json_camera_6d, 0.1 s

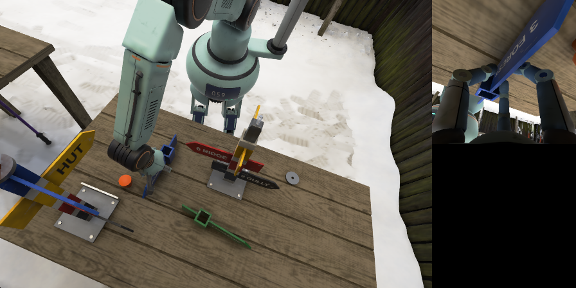R -211 79 714, -3 24 97, -93 -36 6, 27, tips 0 -21 147, 19 11 147, -19 11 147. Base. Camera 727, 13 -50 -86
{"arm": {"position": [-0.211, 0.079, 0.714], "rotation": [-0.360, 0.904, -0.229, -0.932, -0.356, 0.062], "gripper": 0.027, "thumb": [0.000, -0.021, 0.147], "index": [0.019, 0.011, 0.147], "middle": [-0.019, 0.011, 0.147]}, "base": [0.000, 0.000, 0.000]}

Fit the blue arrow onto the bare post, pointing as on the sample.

{"arm": {"position": [-0.211, 0.079, 0.714], "rotation": [-0.360, 0.904, -0.229, -0.932, -0.356, 0.062], "gripper": 0.016, "thumb": [0.000, -0.015, 0.146], "index": [0.013, 0.008, 0.146], "middle": [-0.014, 0.008, 0.146]}, "base": [0.000, 0.000, 0.000]}
